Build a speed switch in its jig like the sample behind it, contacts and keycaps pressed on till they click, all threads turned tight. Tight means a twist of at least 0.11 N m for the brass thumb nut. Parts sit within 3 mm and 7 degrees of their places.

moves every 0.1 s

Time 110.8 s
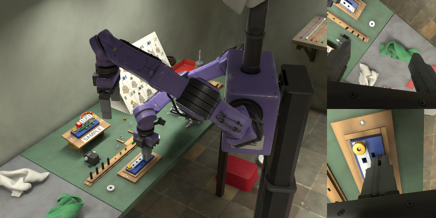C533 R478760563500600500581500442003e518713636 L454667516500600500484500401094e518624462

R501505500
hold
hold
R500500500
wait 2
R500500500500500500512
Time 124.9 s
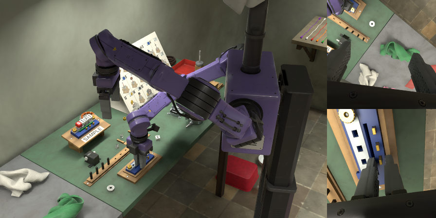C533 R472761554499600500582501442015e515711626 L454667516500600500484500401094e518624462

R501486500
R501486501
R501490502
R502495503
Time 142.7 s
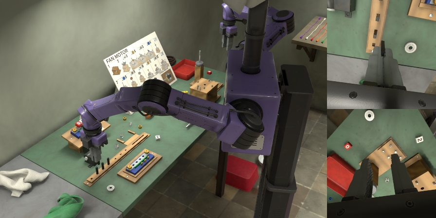C533 R581717733500600500542500409032e629655665 L433743545499600500582501442005e491645500

L573494540e521463517
L575499541e521468522
L572503539e520475526
L567507536e518482528
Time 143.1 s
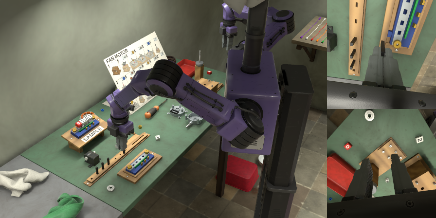C533 R581717734500600500542500409032e629654665 L457741558499600500582501442005e498633507

L552518528
L537527519
L519530510
L508525504
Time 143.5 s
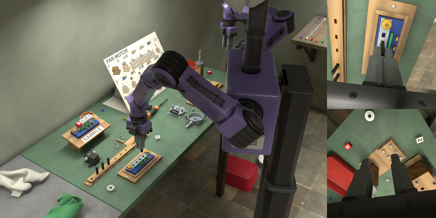C533 R581717734500600500542500409032e629654665 L472748566500600500582500442005e501633516

L502515501
hold
hold
hold
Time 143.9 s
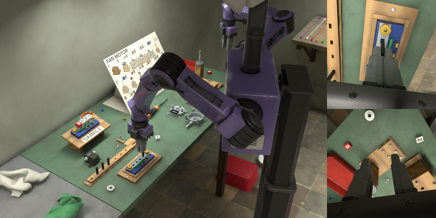C533 R581717734500600500542500409032e629654665 L473752566500600500582500442005e500635518

hold
L499500500
hold
L500503501
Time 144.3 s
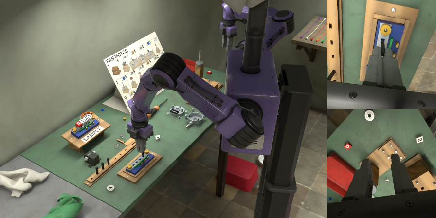C533 R581717734500600500542500409032e629654665 L473752566500600500582500442005e500635518

L500506500
L500508500
L500508500
L500506500
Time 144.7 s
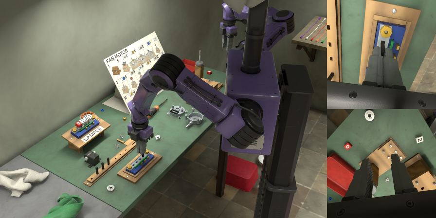C533 R581717734500600500542500409032e629654665 L473755567500600500582500442005e500636519

hold
hold
hold
hold
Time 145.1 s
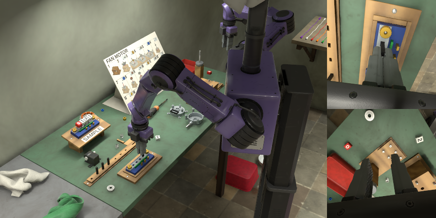C533 R581717734500600500542500409032e629654665 L473755567500600500582500442005e499636519

L500502500
L500504500
L500506500
L500506500
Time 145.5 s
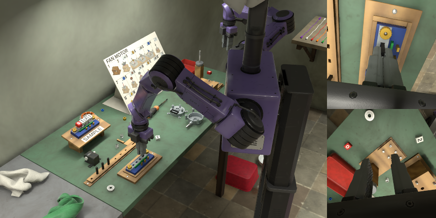C533 R581717734500600500542500409032e629654665 L473757567500600500582500442005e499637520

hold
hold
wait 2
L500500499500499500514
hold
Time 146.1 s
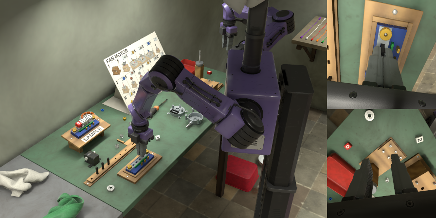C533 R581717734500600500542500409032e629654665 L473757567500600500582500442013e499638520

hold
L500499500
L500496500
L500491500
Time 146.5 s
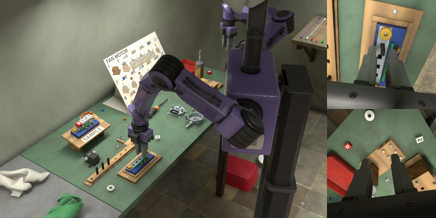C533 R581717734500600500542500409032e629654665 L473757567500600500582500443019e499637520

L498482499e502491490
L495472498e503487484
L485468493
L472472486
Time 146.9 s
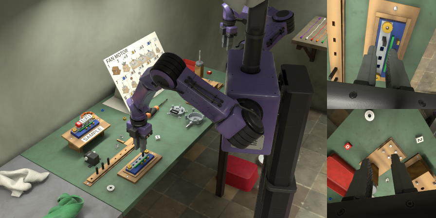C533 R581717734500600500542500409032e629654665 L471749566500600500582500443019e500634516

L455480479
L441490473
L432498468e479526477
L429502466e478533479
